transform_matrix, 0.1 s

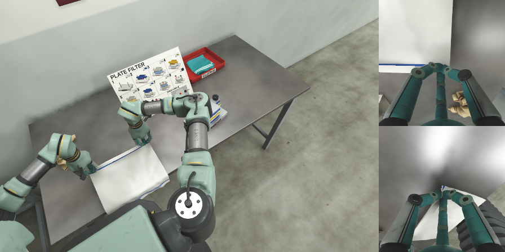R 518 -234 82, -1 0 -100, -100 2 1, 0, tips 0 -8 146, 6 4 146, -4 6 146. L 522 38 82, -1 0 -100, -48 87 0, 0, tips 0 5 147, 8 0 145, -7 -7 146. Base. Camera -36 -182 913, 50 -28 -82, -55 -83 -5
right matrix: -0.021 -1.000 -0.014 0.518 -1.000 0.021 0.004 -0.234 -0.004 0.014 -1.000 0.082; gripper: 0.000; thumb: 0.000 -0.008 0.146; index: 0.006 0.004 0.146; middle: -0.004 0.006 0.146
left matrix: -0.875 -0.484 -0.008 0.522 -0.484 0.875 0.000 0.038 0.006 0.004 -1.000 0.082; gripper: 0.000; thumb: 0.000 0.005 0.147; index: 0.008 0.000 0.145; middle: -0.007 -0.007 0.146
base: 0.000 0.000 0.000

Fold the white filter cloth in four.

right matrix: -0.022 -1.000 -0.009 0.556 -1.000 0.022 0.003 -0.235 -0.002 0.009 -1.000 0.079; gripper: 0.045; thumb: 0.000 0.022 0.123; index: -0.030 -0.017 0.109; middle: 0.030 -0.017 0.109
left matrix: -0.875 -0.484 -0.002 0.560 -0.484 0.875 -0.001 0.037 0.002 0.000 -1.000 0.080; gripper: 0.046; thumb: 0.000 -0.028 0.122; index: -0.029 0.016 0.111; middle: 0.028 0.016 0.111
